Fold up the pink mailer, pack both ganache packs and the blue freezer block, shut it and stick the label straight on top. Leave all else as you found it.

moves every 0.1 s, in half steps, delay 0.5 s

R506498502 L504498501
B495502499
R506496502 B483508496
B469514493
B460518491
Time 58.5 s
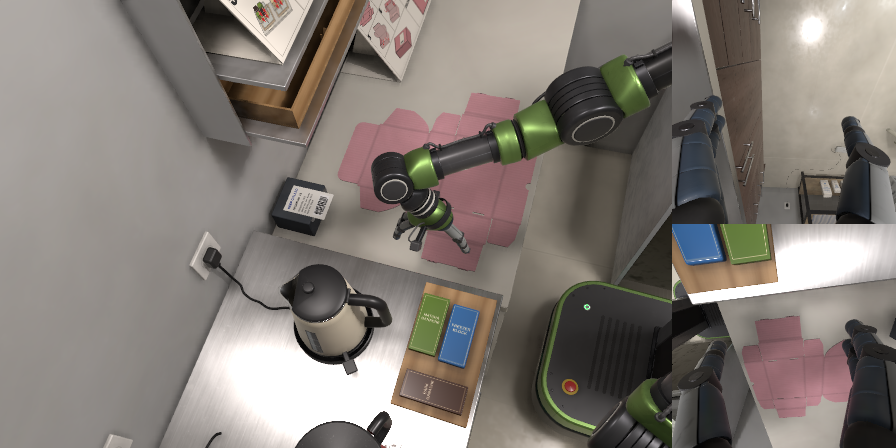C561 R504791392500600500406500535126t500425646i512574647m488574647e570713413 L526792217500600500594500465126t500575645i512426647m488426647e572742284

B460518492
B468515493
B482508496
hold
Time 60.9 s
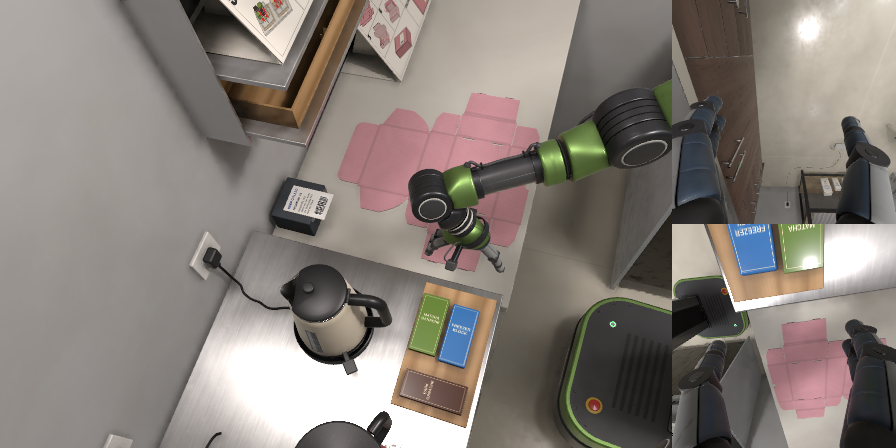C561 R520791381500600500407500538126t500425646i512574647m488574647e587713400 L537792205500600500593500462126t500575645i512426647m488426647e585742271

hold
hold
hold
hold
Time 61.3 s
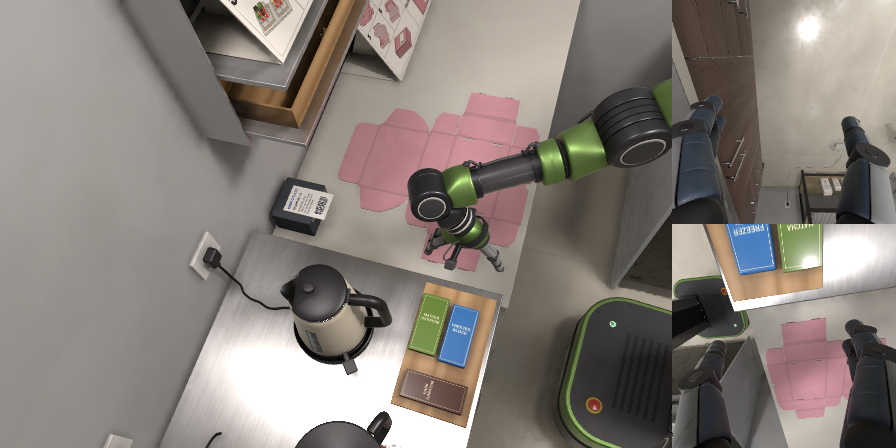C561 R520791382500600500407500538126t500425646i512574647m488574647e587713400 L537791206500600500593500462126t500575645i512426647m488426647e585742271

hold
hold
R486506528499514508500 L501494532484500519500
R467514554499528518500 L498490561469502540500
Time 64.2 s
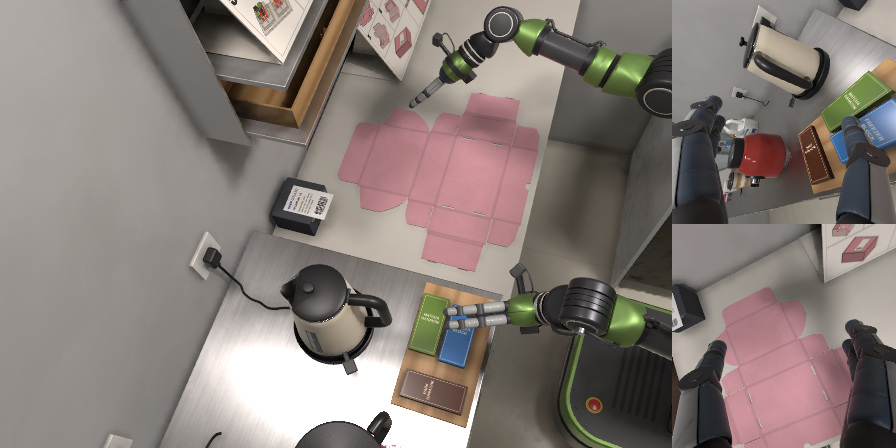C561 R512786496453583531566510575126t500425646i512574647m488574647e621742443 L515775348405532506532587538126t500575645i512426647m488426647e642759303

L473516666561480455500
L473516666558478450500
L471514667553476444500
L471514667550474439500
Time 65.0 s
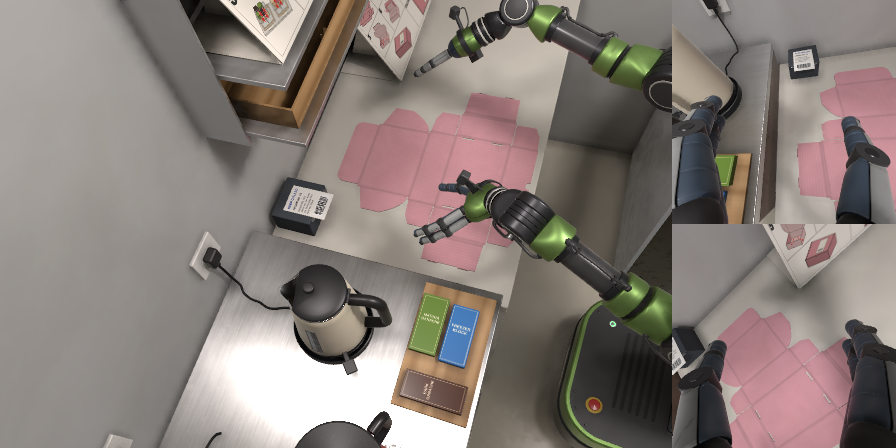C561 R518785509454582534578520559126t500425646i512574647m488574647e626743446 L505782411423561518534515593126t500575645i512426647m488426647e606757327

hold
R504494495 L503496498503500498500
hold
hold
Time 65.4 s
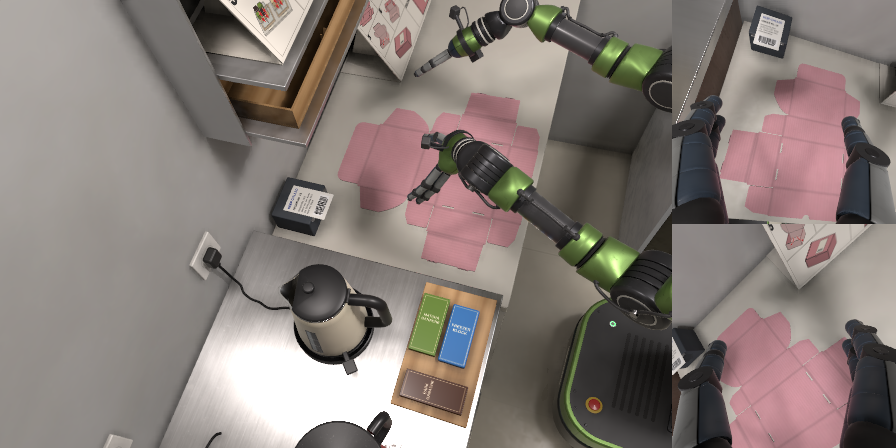C561 R518785510454582534578520559126t500425646i512574647m488574647e626743446 L501784438446581524518483597126t500575645i512426647m488426647e590745346

hold
hold
hold
L502496496
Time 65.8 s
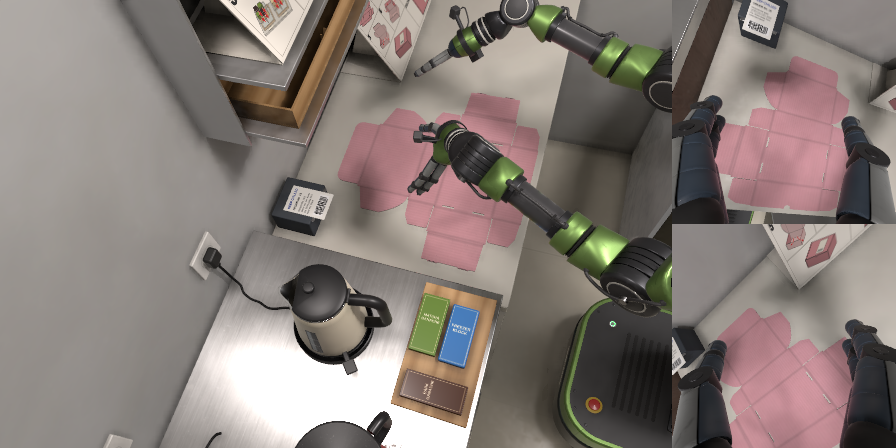C561 R519784509454582534578520559126t500425646i512574647m488574647e626743446 L501784439449582525516480597126t500575645i512426647m488426647e589744347

R504496495
hold
R502496496
hold
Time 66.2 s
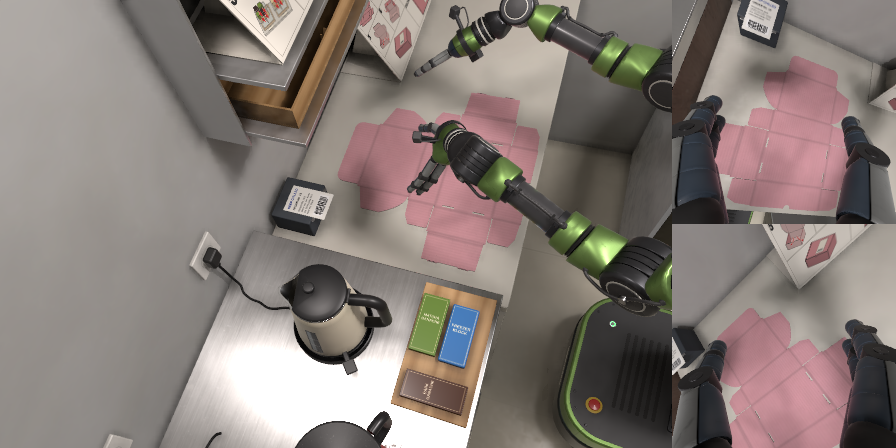C561 R518785510454582534578520559126t500425646i512574647m488574647e626743446 L501785440449582525516480597126t500575645i512426647m488426647e588744347

hold
R500500497 L502502496
R500510497e497510502 L502510496e497510502
R502524496e497524502 L502526496e497524502
R502540496e497540502 L500540497e497538502
R500552497e497546502 L500552497e497544502
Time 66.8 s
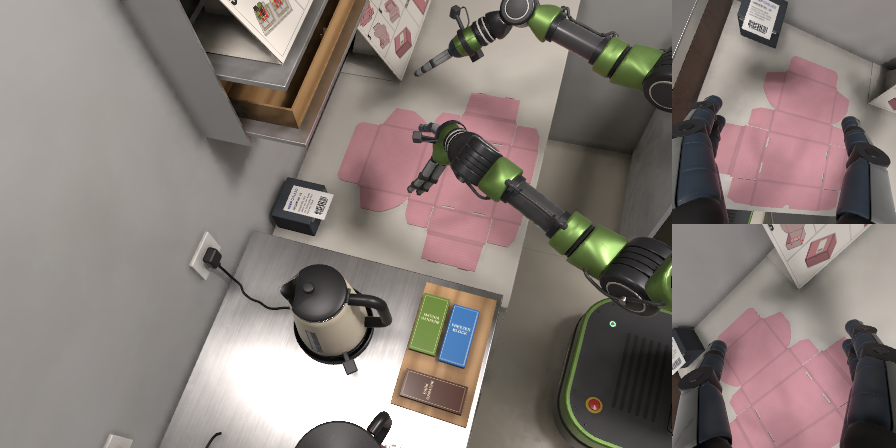C561 R519784509454582534578520559126t500425646i512574647m488574647e626743446 L501785440449582525516480597126t500575645i512426647m488426647e588744347

R500560497e497548502 L500560497e497548502
R500556497e497548502 L500558497e497548502
R500550497e497548502 L502552496e497548502
R503546498e497548502 L503548498e497548502
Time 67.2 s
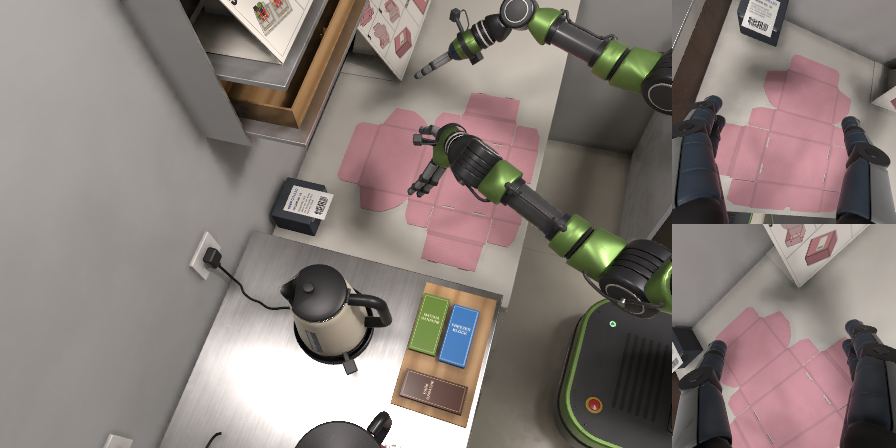C561 R519788509454582534578520559126t500425646i512574647m488574647e626745446 L501788440449582525516480597126t500575645i512426647m488426647e588746347

R503546498e497548502 L503548498e497548502
R503548498e497548502 L503548498e497548502
R500548497e497548502 L500548497e497548502
R500550497e497548502 L500550497e497548502
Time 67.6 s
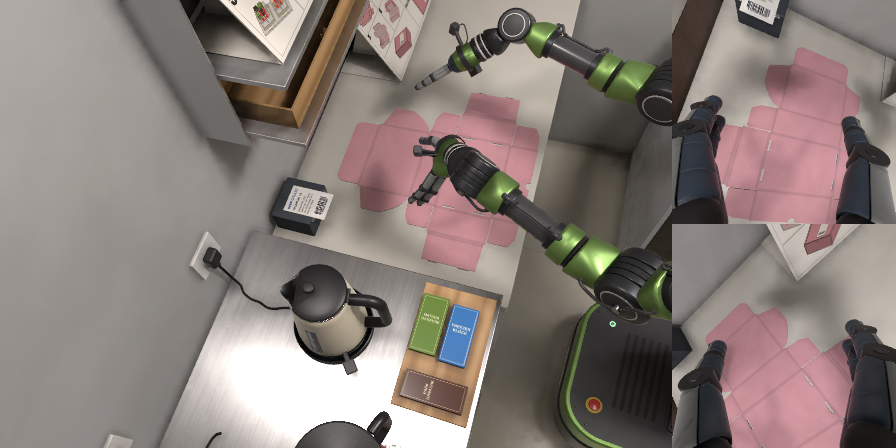C561 R518799509454582534578520559126t500425646i512574647m488574647e626756446 L501799440449582525516480597126t500575645i512426647m488426647e588757347

R500546497e497548502 L500548497e497548502
R500548497e497548502 L500548497e497548502
R500546497e497548502 L502546496e497548502
R500546497e497548502 L502546496e497548502
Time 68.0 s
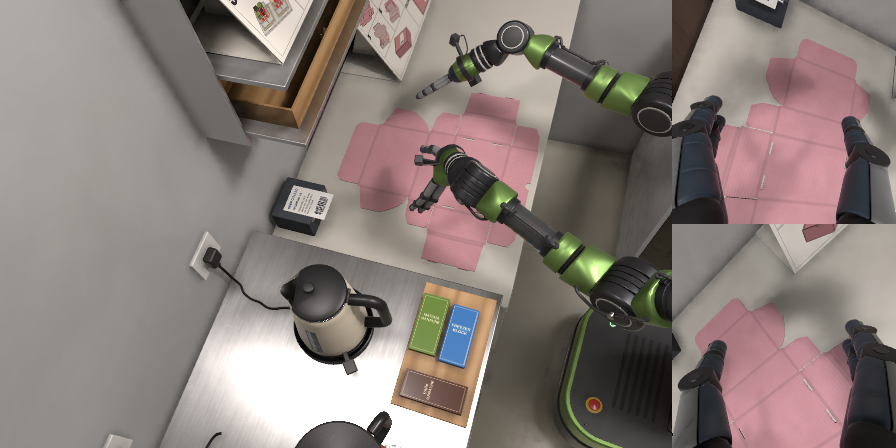C561 R519808509454582534578520559126t500425646i512574647m488574647e626765446 L501808440449582525516480597126t500575645i512426647m488426647e588766347

R500540497e497548502 L503542498e497548502
R503530498e497542502 L502530499e497542502
L502516499
hold
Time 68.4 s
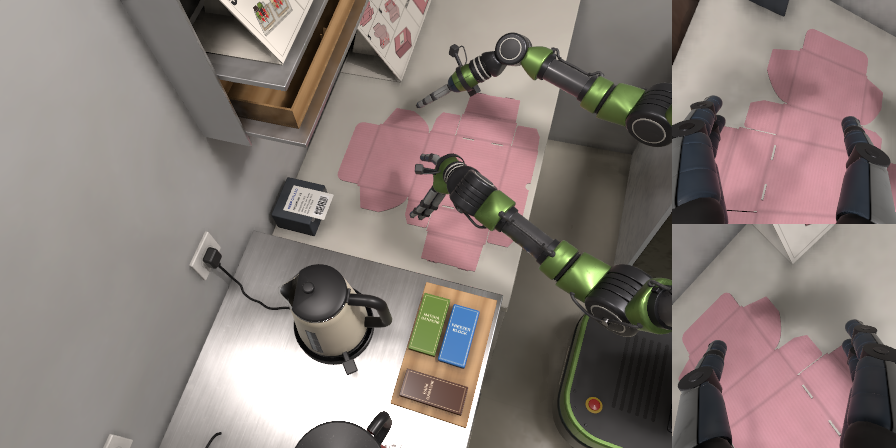C561 R519818509454582534578520559126t500425646i512574647m488574647e626774446 L501818440449582525516480597126t500575645i512426647m488426647e588775347

hold
hold
R500500497
hold
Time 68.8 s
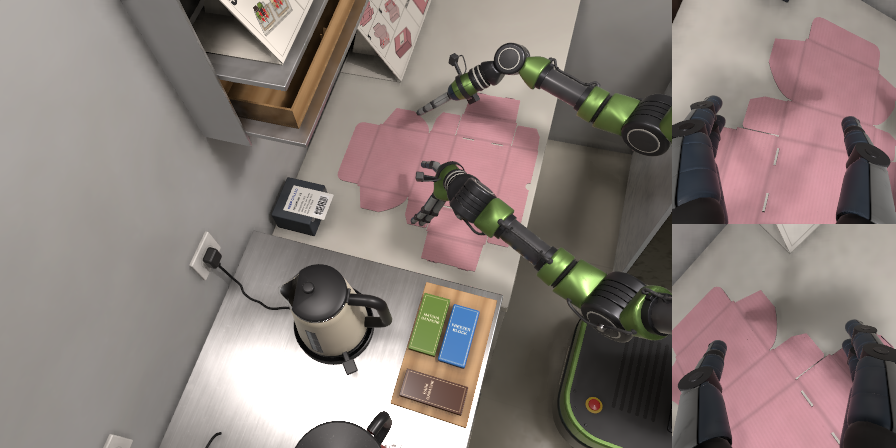C561 R519823509454582534578520559126t500425646i512574647m488574647e626781446 L501824440449582525516480597126t500575645i512426647m488426647e588782347

R500502497 L500502497
R496532495 L498530494
R494564492 L499562491
R491570491 L499572491
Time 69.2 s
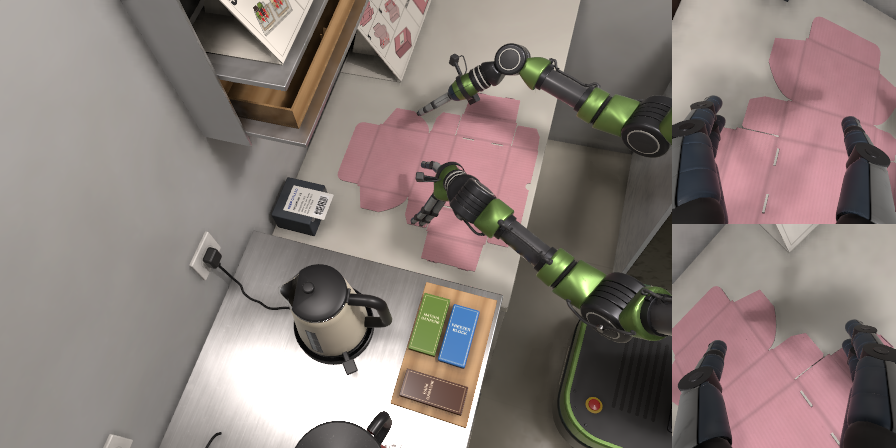C561 R519824509454582534578520559126t500425646i512574647m488574647e626782446 L501824440449582525516480597126t500575645i512426647m488426647e588783347

R495556494 L500556493500498500500
R499538496 L499540496
R505532496 L502530496
R512518493 L511520495
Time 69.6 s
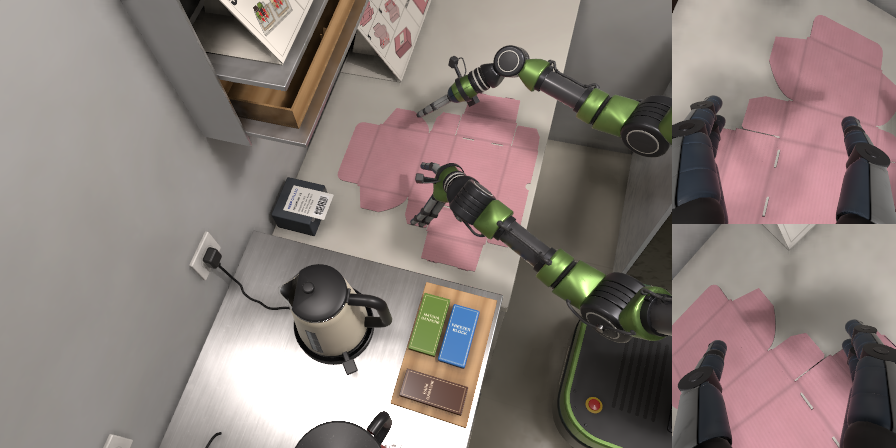C561 R518829509454582534578520559126t500425646i512574647m488574647e625782446 L501829439449582525516480597126t500575645i512426647m488426647e588783347

R523508491 L523508491
R540502483 L541502485
R556502479 L559502479
R570502474 L571502475
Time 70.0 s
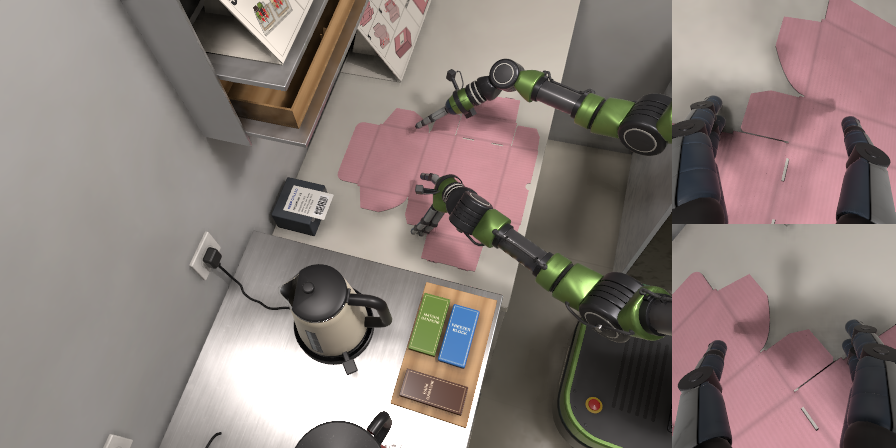C561 R517837509454582534578520559126t500425646i512574647m488574647e624781447 L500837439449582525516481597126t500575645i512426647m488426647e588783347

R576502472498500501500 L577502473
R579502472 L576502472
R577502473 L577502473
R576504472m500501500 L574502473
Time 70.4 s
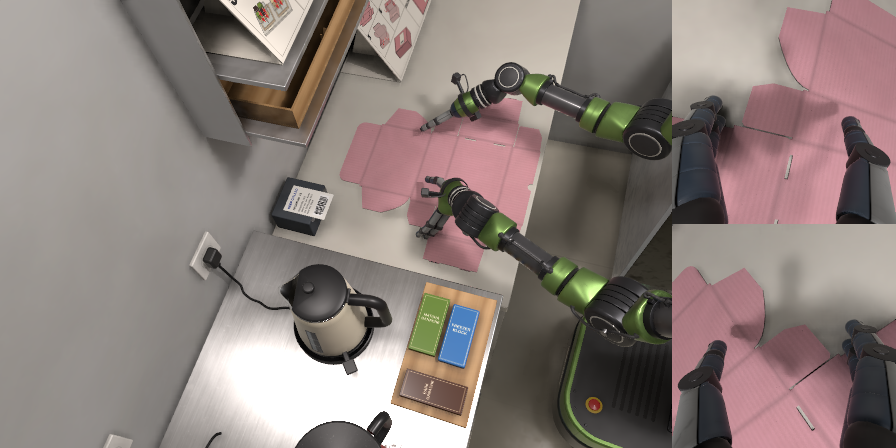C561 R523839507454582534578519560126t500425646i512574647m488573647e629785444 L506839437448582525516481597126t500575645i512426647m488426647e592786344

R574504473 L573502474
R567504476 L567502476
R555504480m500502499 L556502482
R537504486 L536502488
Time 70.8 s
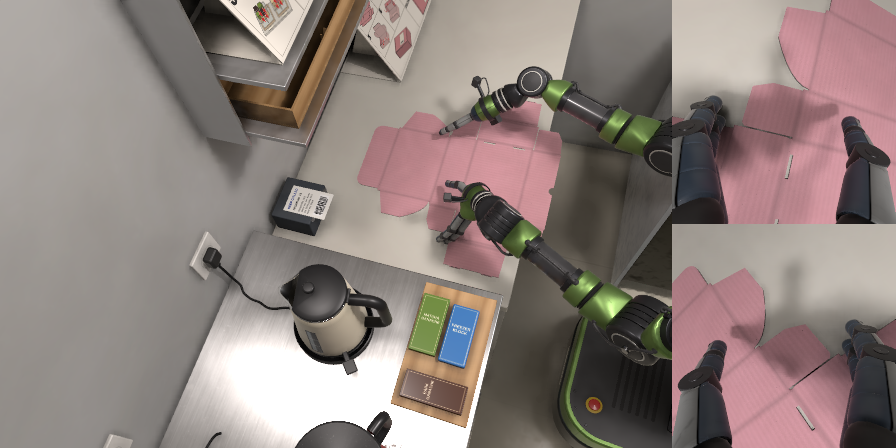C561 R534839503454582534578519560126t500425646i512574647m488573647e638791438 L517839433448582525516481597126t500575645i512426647m488426647e600791338

L517502493
R508502497
L503502498
hold
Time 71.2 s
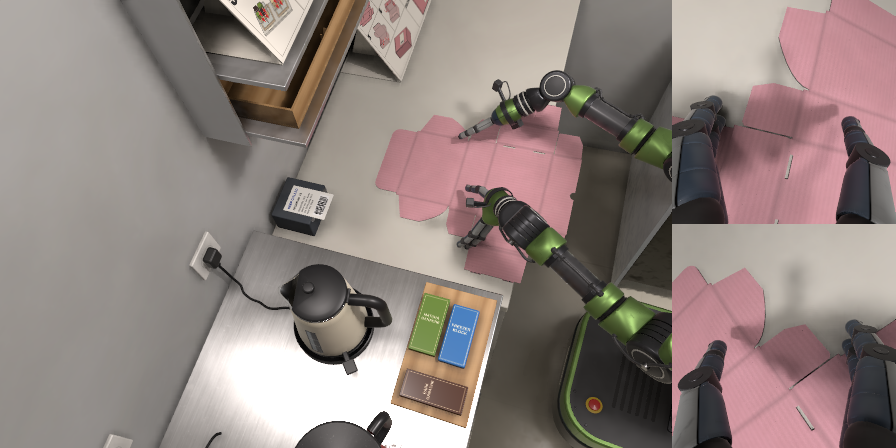C561 R547839498454582534578519560126t500425646i512574647m488574647e649796430 L530839428448582525516481597126t500575645i512426647m488426647e610796330

R504498499498500501500 L506500498
R508464511501498502500 L531486502498504501500
R512426523507494502500 L564470506494508502500
R512420523531478505500m500500499 L598470512491512504500
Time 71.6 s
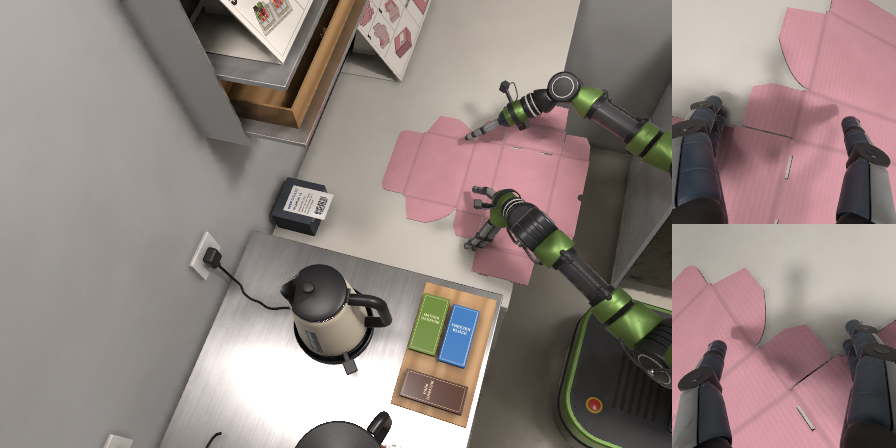C561 R549839497454582534578519560126t500425646i512574647m488574647e651797429 L532839428448582524516481597126t500575645i512426647m488426647e612797329

R511448512558458505500m500499500 L622486515488512507500
R510478503579444507500 L633504517485514506500
R508488501588438508500 L636508517485514506500
R507490502589438510500 L636510517486516505500
R507490502589436510500 L638512516486516505500
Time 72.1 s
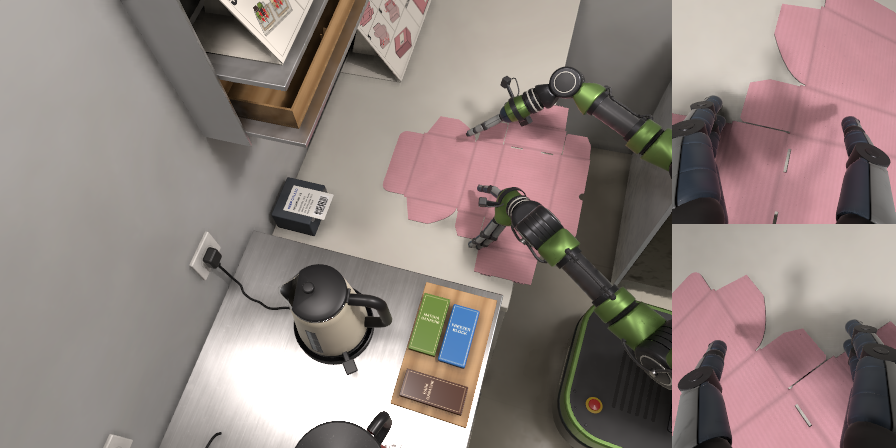C561 R550831500452580535576518562126t500425646i512574647m488575646e651797429 L539836428448582524519483597126t500575645i512426647m488426647e615798326

R507488502589436510500 L636512517485516506500
R510488503587436511500 L632512515485514506500
R509488506587434511500 L603522512488510504500
R509488506585434512500 L565534507493508500500
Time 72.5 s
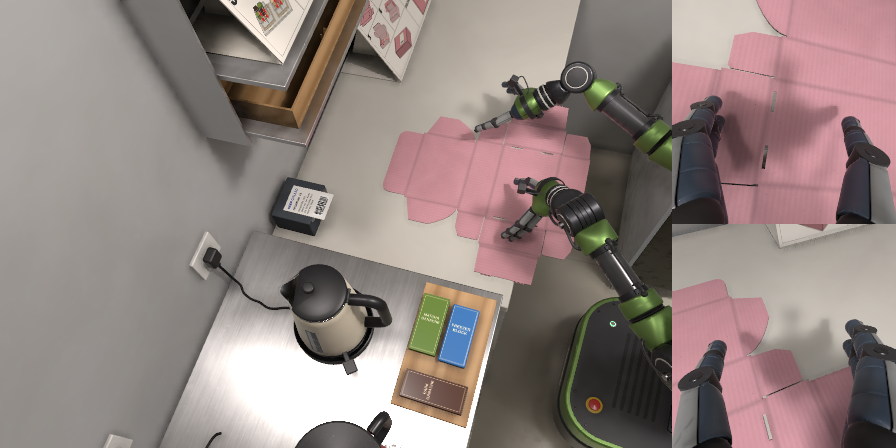C561 R552827502438562548555490583126t500425646i512574647m488574646e655798426 L559836431447582522526492596126t500575645i512426647m488426647e620799324

R510488507585432512500 L528540502
R509490506584432513500 L508538501
R510488507582430514500 L499536498
R512490506581428515500 L497534500500500500500
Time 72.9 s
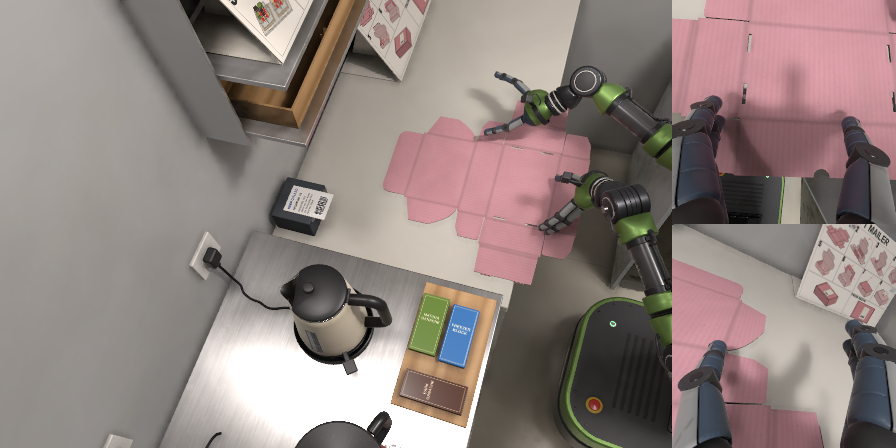C561 R552824503416531545523446581126t500425646i512574647m488574646e658798425 L584838434445582519536502593126t500575645i512426647m488426647e624799322

R513492508579426517500 L497524500
R513496508577424518500
R510500507571420520500
R509506506565420517500
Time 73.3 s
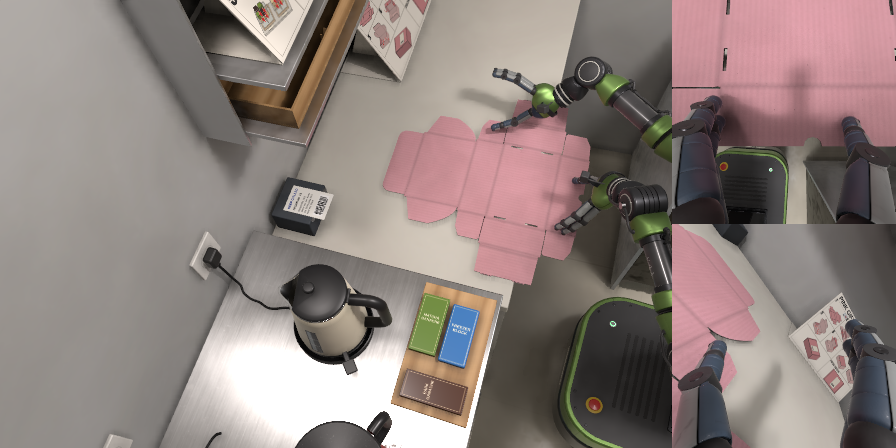C561 R554822504401505511500409542126t500425646i512574647m488574646e655796434 L592845435446582518539505592126t500575645i512426647m488426647e625799323

R507522502545440511500
R504536499525466507500 L500500497
R504532495
hold
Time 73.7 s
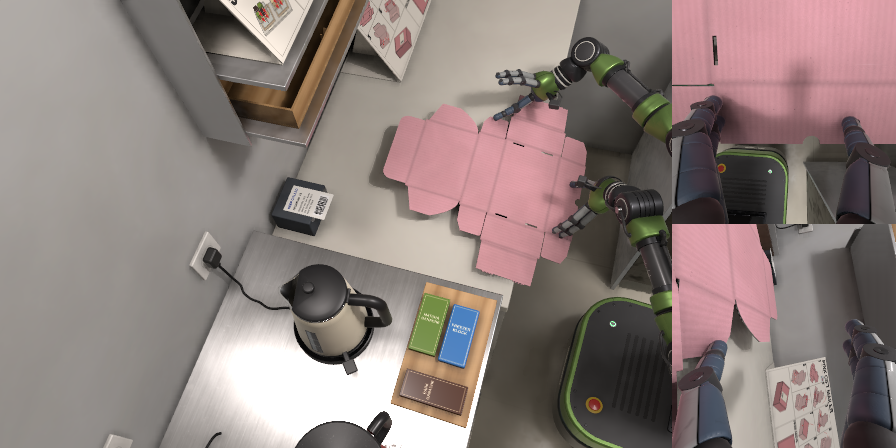C561 R556821504406500466502400494126t500426646i512574647m488574646e648790449 L591849435446582518539505592126t500575645i512426647m488426646e625799323

R502502496
hold
hold
R494500482
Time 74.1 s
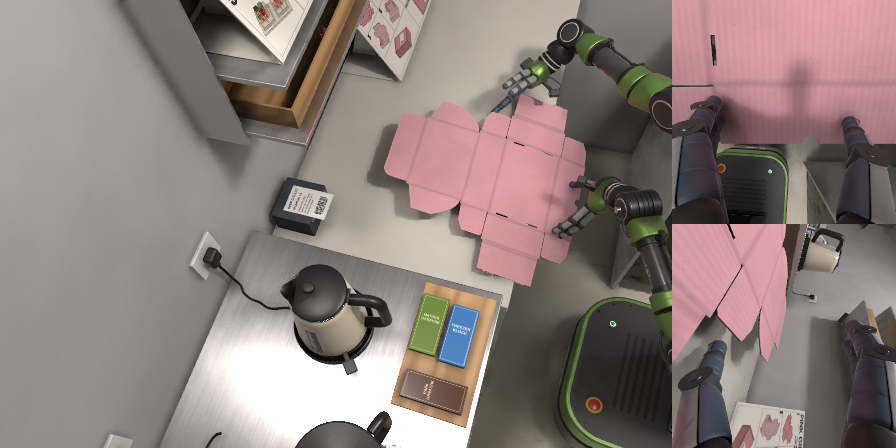C561 R557826505422506438515405472126t500425646i512574647m488574646e642782461 L591849435446582518539505592126t500575645i512426647m488426646e625799323

R487500465502498499500
R482500451
R483498453500498500500 L499490498501500502500
R488500467 L491452501503500508500
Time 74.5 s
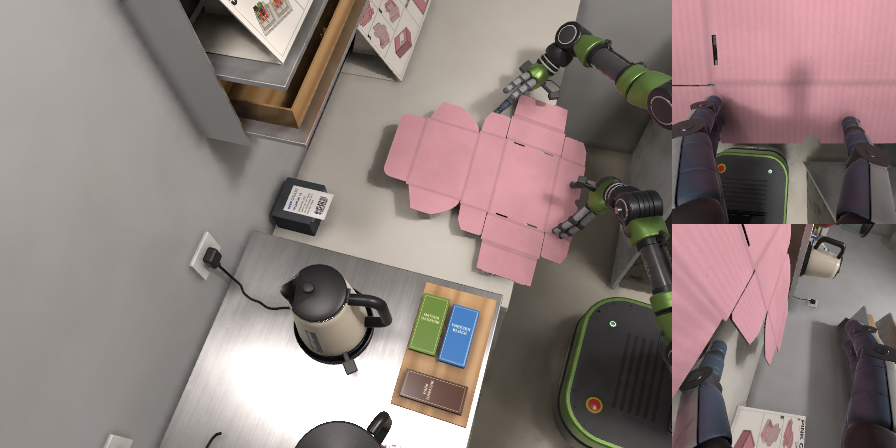C561 R557827505422506437515405472126t500425646i512574647m488574646e642782461 L591849435446582518539505592126t500575645i512426647m488426646e625799323

L475416506505500516500
L436422517510498535500
L396456527515498548500
L370486535520498557500
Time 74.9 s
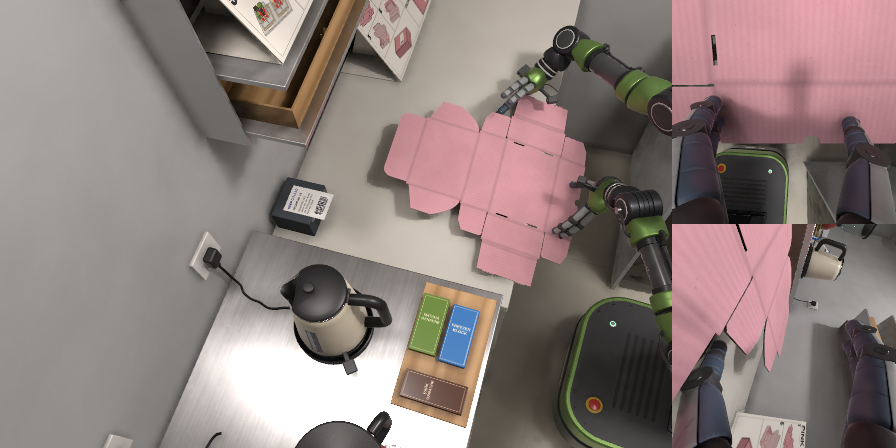C561 R555827499423507437514405472126t500425646i512574647m488574646e643785456 L591849435446582518539505592126t500575645i512426647m488426646e625799323

Rt500498499 L367502535521498559500
L400524526515500548500
L439544515511500532500
Rt500497499 L475554506505502516500
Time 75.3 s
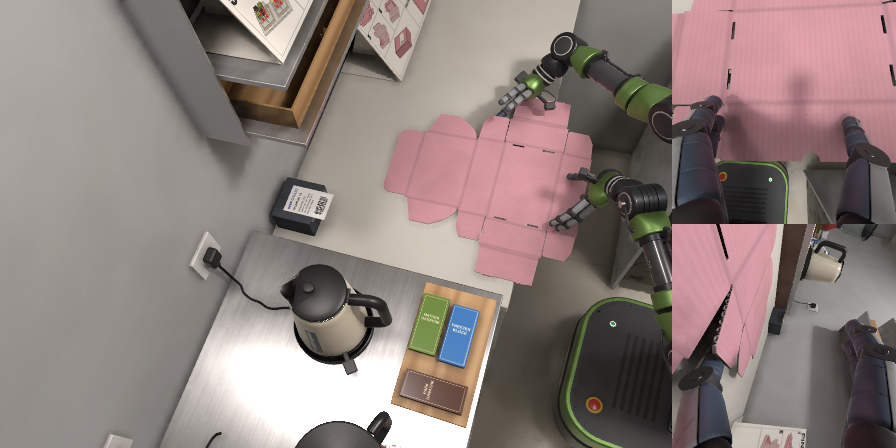C561 R554827496423507437515405472126t500426646i512574647m488574646e643786455 L584838438435573521537506593126t500575645i512426647m488426646e624799324

R502494496 L494550502
R503480490502496496500 L500534497
R505464486503492490500
R502450479506488488500
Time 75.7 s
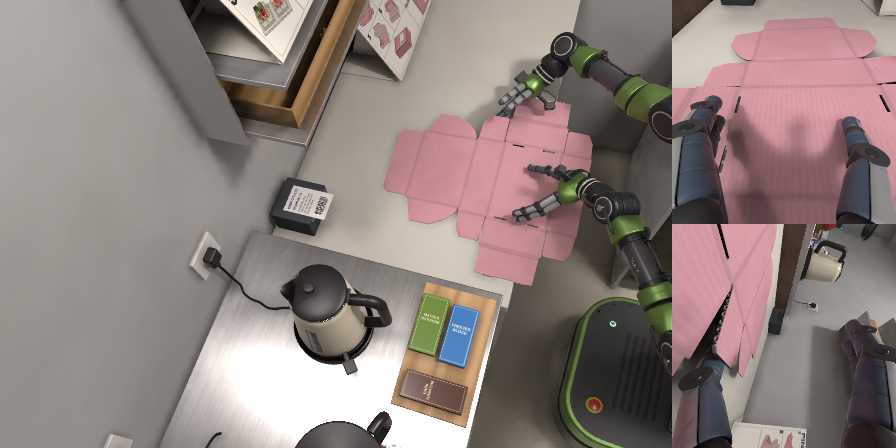C561 R554827496423507437515405472126t500426646i512574647m488574646e643786455 L564838443417549526534508594126t500575645i512426647m488426647e622798328

R499448471507484490500 Lt500502499
R492454459509484491500 Lm500502501
R486464451509484491500t500502501 Lt500503499
R482476444509484491500t500503501 Lm500503501
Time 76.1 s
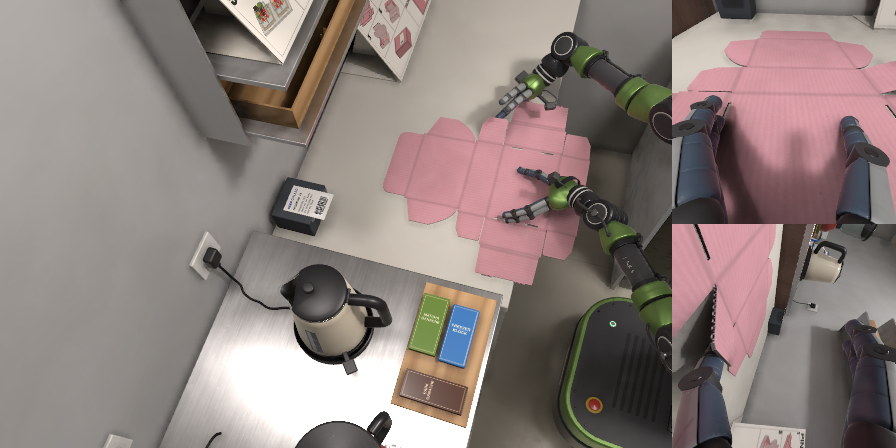C561 R554825495424508436514405472126t500423645i512574647m488574646e643786454 L560843445413541529535506594126t500574646i512426647m488425646e621797331

R476488440507486492500
R472502441505490494500t500504501 Lt500504498m500504501
R470516442505496496500t500503501 Lt500504498m500504502
R476526446505498496500
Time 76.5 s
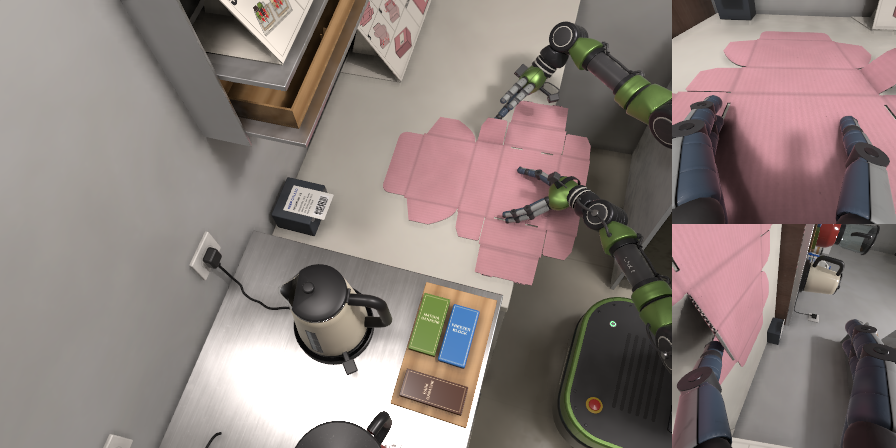C561 R554817490430516430510406468126t500422644i512574647m488574646e642787451 L560843445413540530535506593126t500573646i512426647m488424646e621797331

R479534451505500496500 Lt500505498
R484542457505500496500 Lm500504502
R487544465503500498500
R492534479 Lm500504502
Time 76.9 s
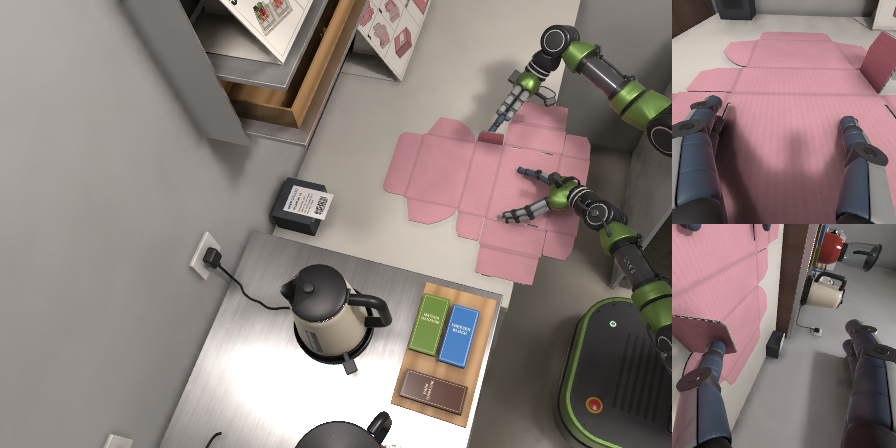C561 R550816479437523426508407464126t500425645i512574647m488574646e640789446 L560843445413540530535506594126t500574646i512426647m488425646e621797331

R497516492 Lt500505498
R505482514497500500500 Lm500504501
R513456535494500502500t500498500
R524442560494500505500t500497500
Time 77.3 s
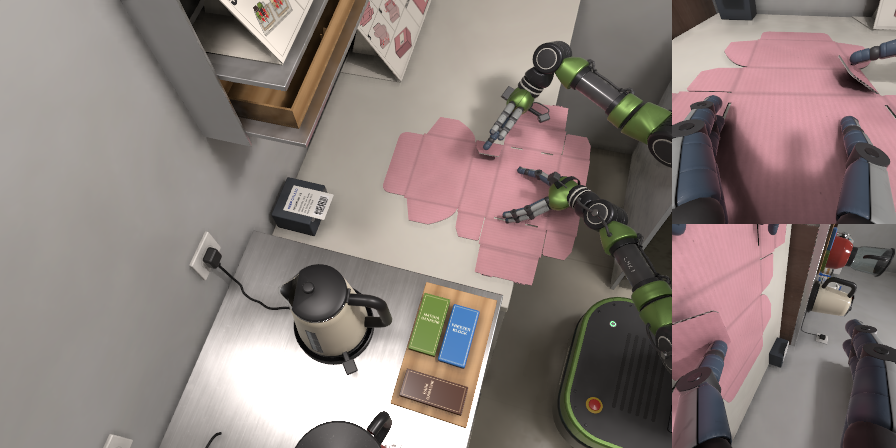C561 R546822471437527427506408461126t500426646i512574647m488574646e641791441 L560843445413540529534506594126t500574646i512426647m488425647e621797331

R533450575492500506500 Lm500504501
R537472582491506509500t500499499 Lt500505497
R536494580490512510500
R526504556493512508500
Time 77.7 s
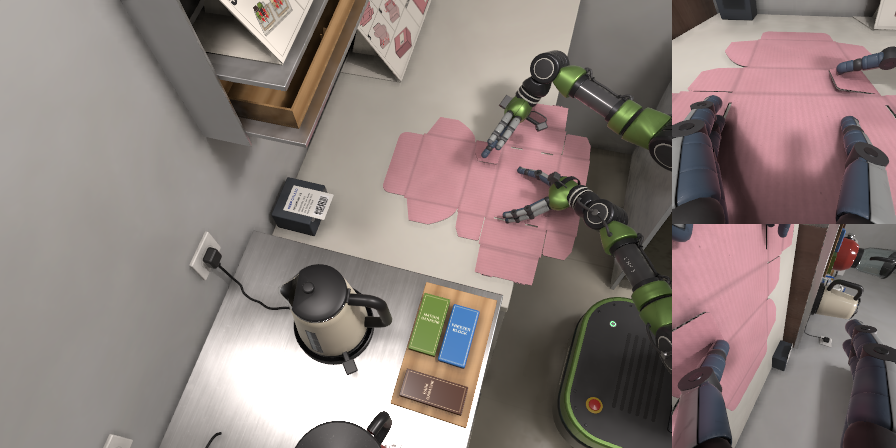C561 R546824470437527427506408461126t500427646i512574647m488574646e641791441 L560843445413540529534506594126t500574646i512426647m488426647e621797331

Lm500505502
Lt500506498
R498500501
Lm500505503
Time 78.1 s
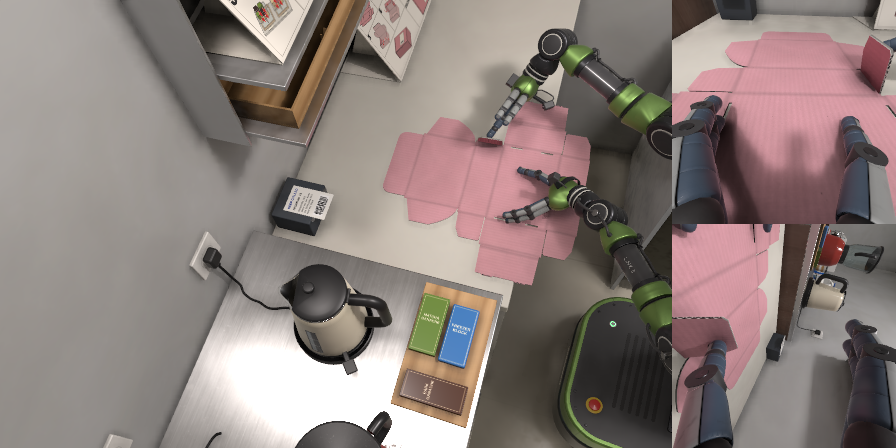C561 R551816481436521426509407465126t500425646i512574647m488574646e640788448 L560843445413540529534506594126t500575646i512426647m488426646e621797331

hold
R506492501497504500500t500506500i500494500m500493500
R526466506492514499500t500513500i500488500m500487500 Lm500505502
R545452507480532497500m500487500
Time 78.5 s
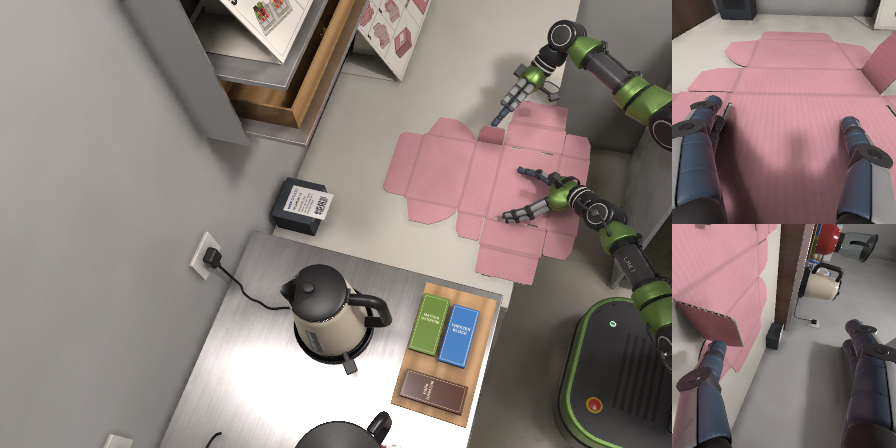C561 R554816489431517429510406468126t500425645i512574647m488574646e642787451 L560843445413540529534506594126t500575645i512426647m488425646e621797331

R549468499461554491500t500512500i500490500m500488500
R541498488443570487500t500512500i500489500m500488500 Lt500506497
R529524482429576485500t500512500i500489500m500488500 Lm500505501
R519534481423574482500t500512500i500489500m500488500
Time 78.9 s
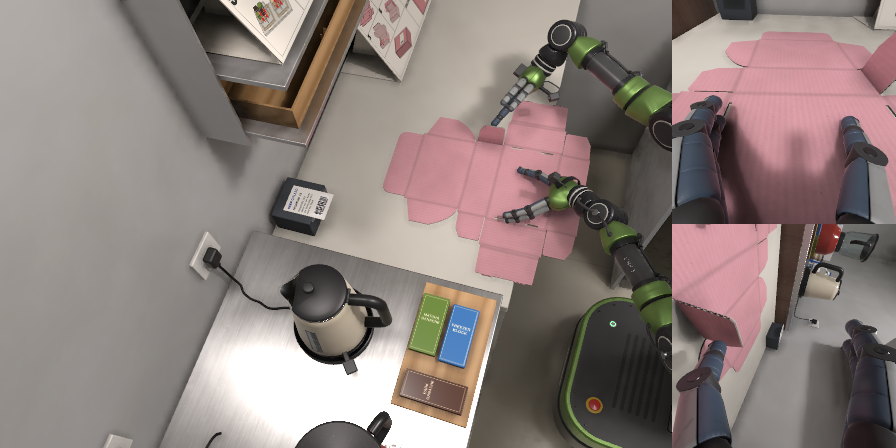C561 R555815489430517430510406468126t500428646i512570647m488570647e643788450 L560843445413540529534506594126t500575646i512426647m488426647e621797331

R507540482417570481500t500512500i500489500m500488500 Lt500506497
R497540485416568480500t500512500i500489500m500488500 Lt500506497
R486538488412564478500t500512500i500489500m500488500
R479536491411560476500t500512500i500489500m500488500
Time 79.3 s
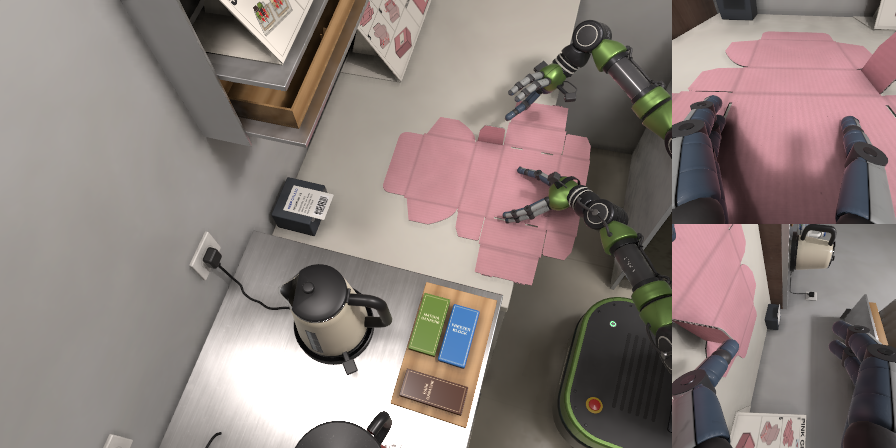C561 R562810489411507454497400491095t500444646i512556647m488554647e655796436 L560843445413540529534506594126t500575646i512426647m488426647e621797331

R471534494409558477500t500512500i500488500m500488500
R469534495408556476500t500512500i500488500m500488500
R468530496407554474500t500505500i500488500m500495500
R467530499408552473500t500505500i500494500m500495500
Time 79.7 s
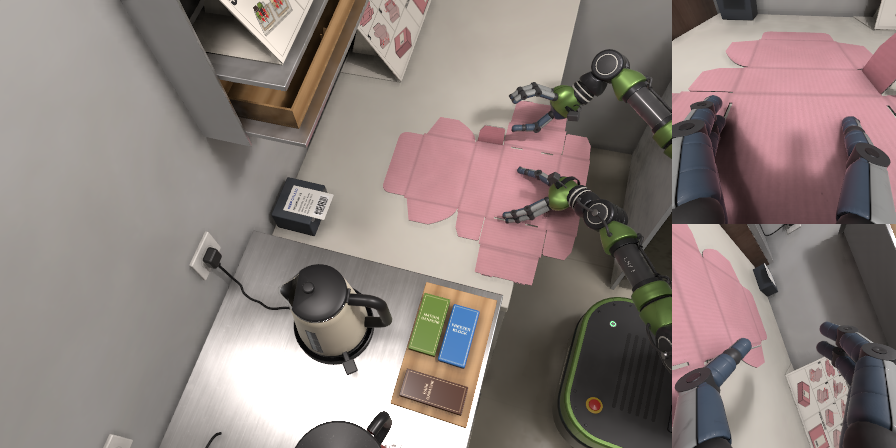C561 R563816487401504489492407537071t500456646i512545647m488542647e660799425 L560843445413540529534506594126t500575645i512426647m488426646e621797331

R468530504410550472500i500499500m500499500
R471532504420542475500t500508498i500497499m500495499
R474534504445528483500t500501500i500498500m500499500
R475534506
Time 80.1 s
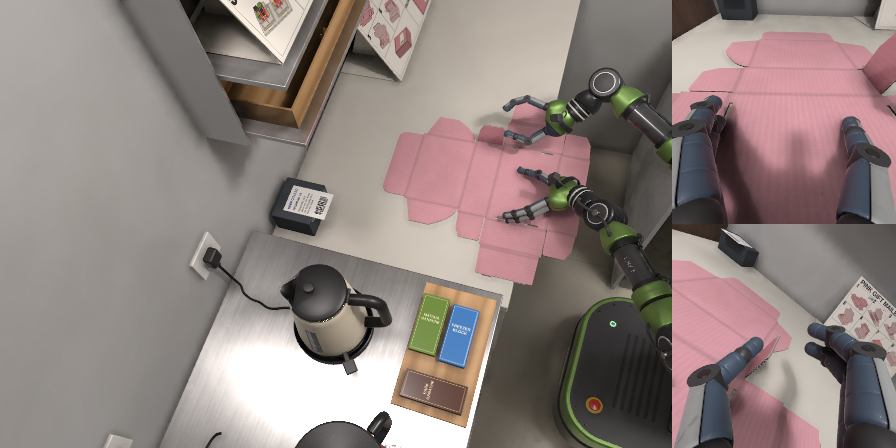C561 R558823486406525522506448585040t500472646i512530647m488527647e662799420 L560843445413540529534506594126t500575645i512426647m488426646e621797331

R476536508i500499500 Lm500504502
R479530508 Lt500505498
R486520505
hold
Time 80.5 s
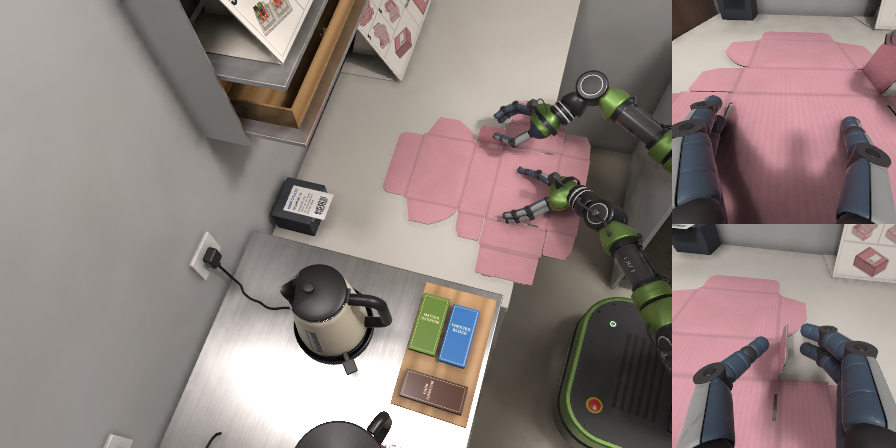C561 R553828487418550527526490596033t500475645i512526647m488525646e659799423 L560843445413540529534506594126t500575645i512426647m488426646e621797331

Lm500505502
hold
hold
hold
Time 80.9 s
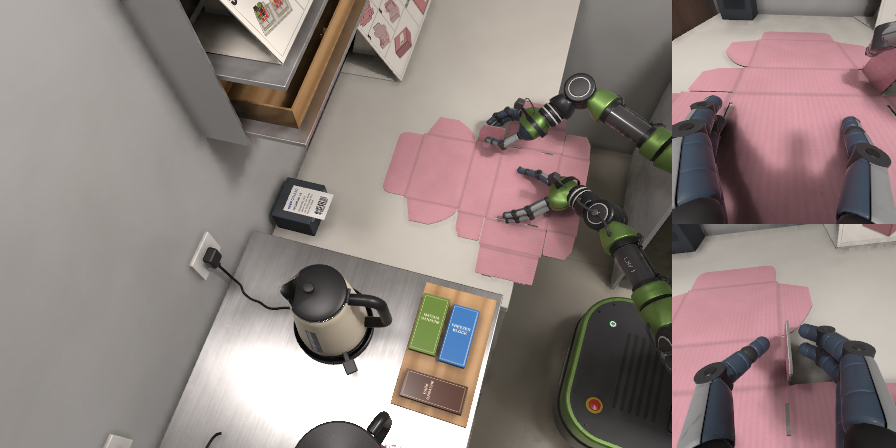C561 R549835488421556526531500595032t500475646i512524647m488524646e655798426 L560843445413540529534506594126t500575645i512426647m488426647e621797331

hold
R500504503
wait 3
Rt500505500i500495500m500495500
Lm500504502
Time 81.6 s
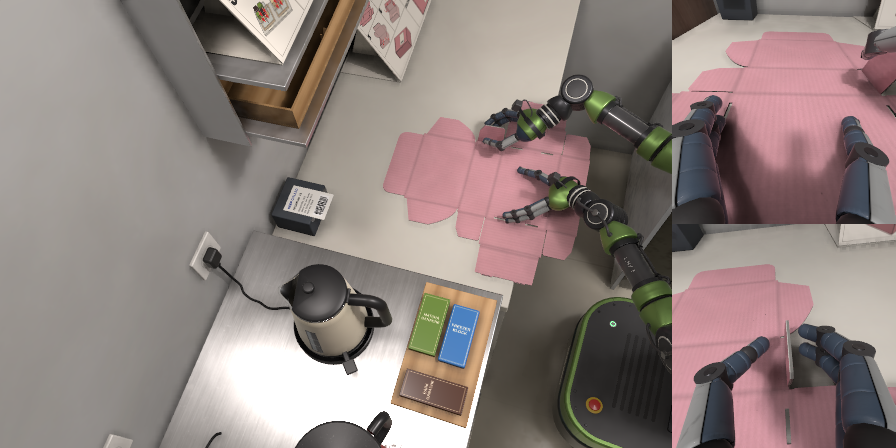C561 R548836488421556526531500595032t500475646i512524647m488524646e655798426 L560843445413540529534506594126t500575646i512426647m488426647e621797331

Rt500505500i500495500
Rt500505500i500495500m500495500
Rt500505500i500495500m500495500 Lt500506497
Rt500505500i500495500m500495500
Rt500505500i500495500m500495500
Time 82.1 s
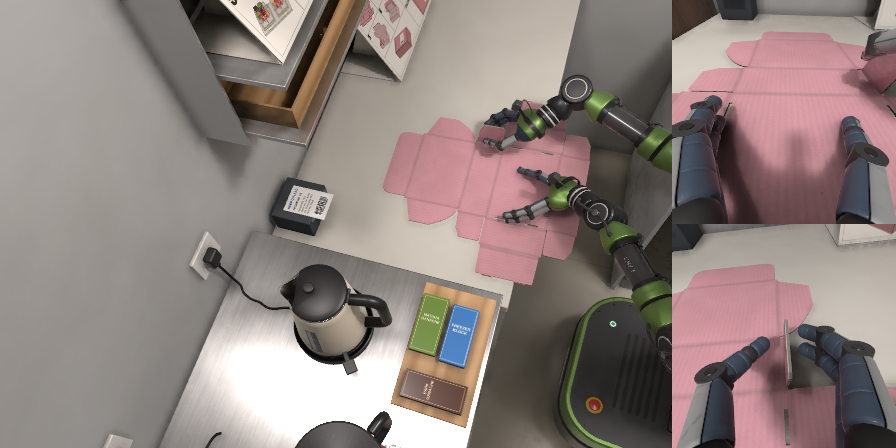C561 R548836488421556526531500595026t500478646i512521647m488521647e655798427 L560843445413540529534506594126t500575646i512426647m488426647e621797331

Rt500505500i500495500m500495500
Rt500505500i500495500m500495500 Lm500504501
Rt500506500i500495500m500495500
Rt500506500i500494500m500495500
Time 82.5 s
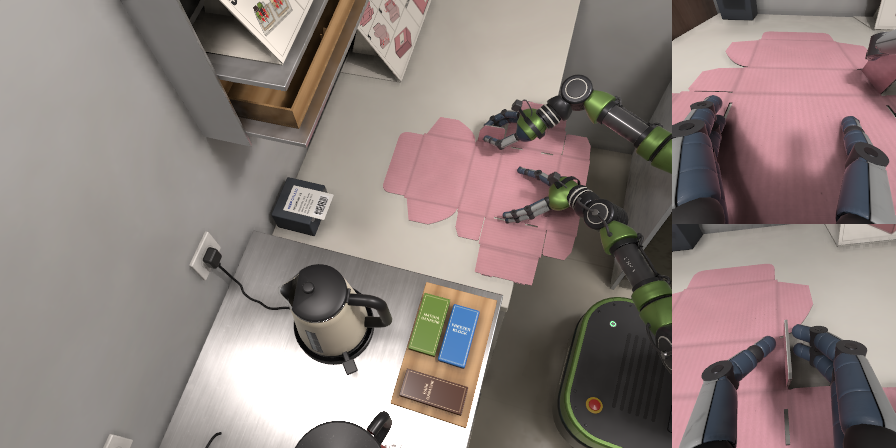C561 R548836488421556526531500595016t500483646i512516647m488516647e655798427 L560843445413540529534506594126t500575646i512426647m488426647e621797331

Rt500505500i500494500m500495500
Rt500502499i500498499
Rt500512494i500491495m500492496
R500498500499500498500t500521488i500484492m500485492
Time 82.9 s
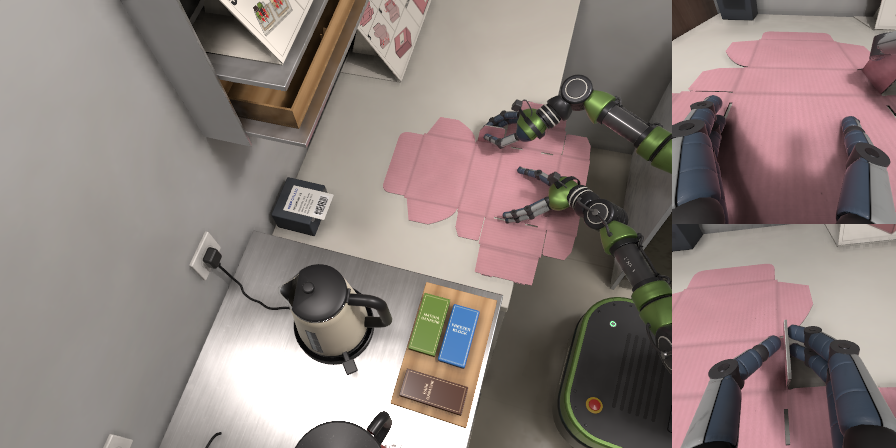C561 R548836488421556526531500595005t500489646i512511647m488511647e655798427 L560843445413540529534507594126t500575645i512426647m488426647e621797331

R509490496496500495500t500526484i500480489m500481489 Lt500505497
R520482490496500491500
R528480487495500486500i500480490m500481490
R532480486495500484500i500481491
